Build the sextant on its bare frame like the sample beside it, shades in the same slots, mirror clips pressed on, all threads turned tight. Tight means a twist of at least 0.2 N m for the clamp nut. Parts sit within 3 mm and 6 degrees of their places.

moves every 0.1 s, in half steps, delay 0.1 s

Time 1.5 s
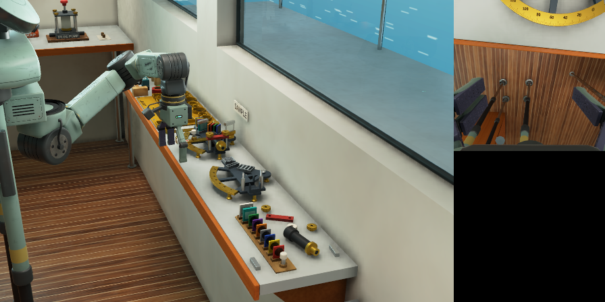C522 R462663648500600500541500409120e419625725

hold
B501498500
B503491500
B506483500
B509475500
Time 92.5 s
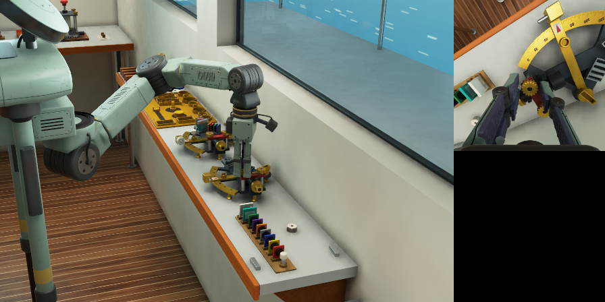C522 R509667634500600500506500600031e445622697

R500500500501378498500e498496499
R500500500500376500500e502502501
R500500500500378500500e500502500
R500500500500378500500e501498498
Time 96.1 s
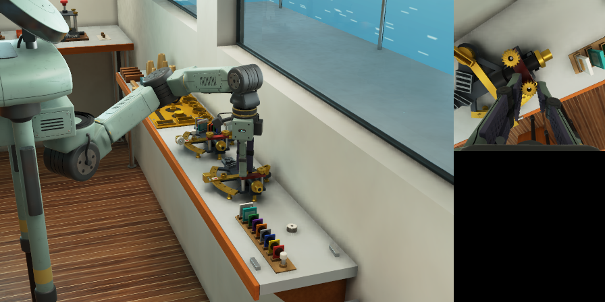C522 R509667634500600500476500403023e449630698

R498502499500386500500
R498502499499374502500
R498502499499374502500e489476495
R500500500500376500500e495488497
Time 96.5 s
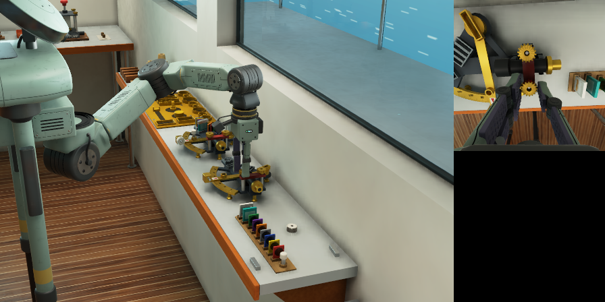C522 R509668634500600500538500408028e446624697

R500500500500374500500e500498500
R500498500500376500500e498494499
R500500500500378500500e498496499
R502500501500378500500e499502502
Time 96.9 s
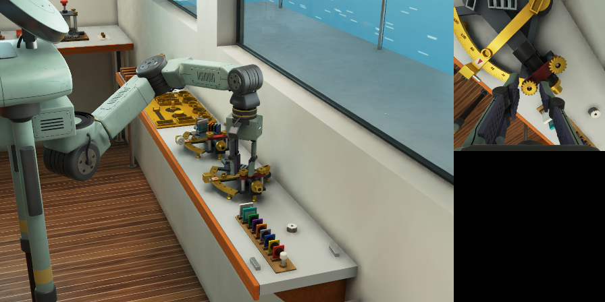C522 R509667634500600500596500473031e445622696

R502500501500378500500e500500500
R500500500500376500500e502504501
R498500499500374500500e500500500
R500500500500376500500e502504501
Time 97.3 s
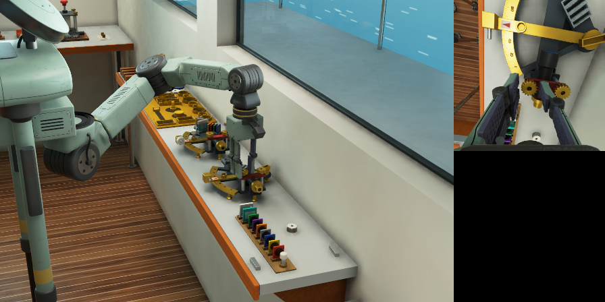C522 R509667634500600500582500558031e445622696

R500500500500376500500e500500500
R500500500500378500500e500500500
R500500500500376500500e502504501
R500500500500376500500e500500500
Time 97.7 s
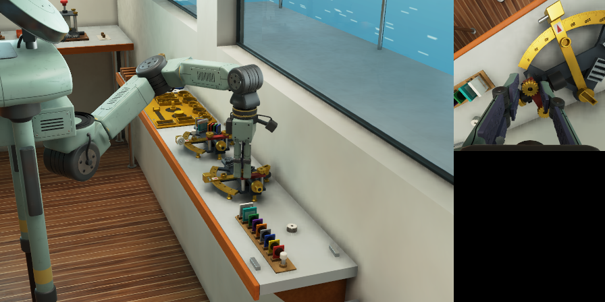C522 R509667634500600500506500600031e445622697

R500500500500378500500e503502499
R500500500502378501500e497492498
R500500500500374500500e500500500
R500500500500374500500e498498499
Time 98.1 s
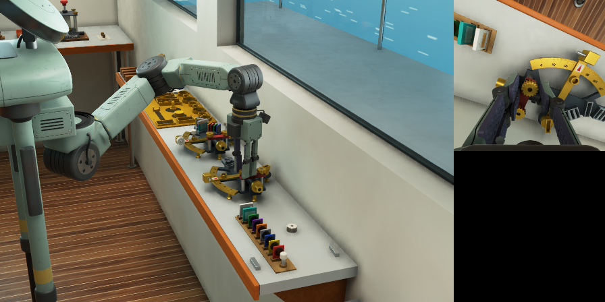C522 R509667634500600500426500568031e445622696

R500500500500376500500e500500500
R500500500500384500500
R500500500500426500500
hold
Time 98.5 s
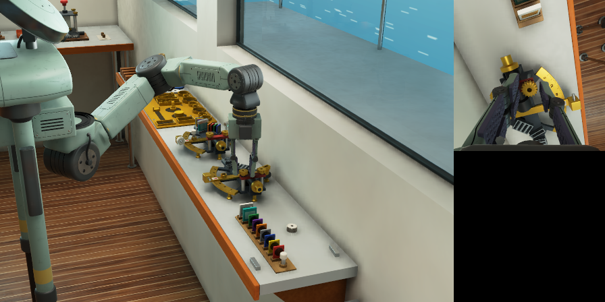C522 R509667634500600500401500486031e445621696

R500500500500496500500
hold
R500500500500508500484e505510503
R500500500500550500500e513526506
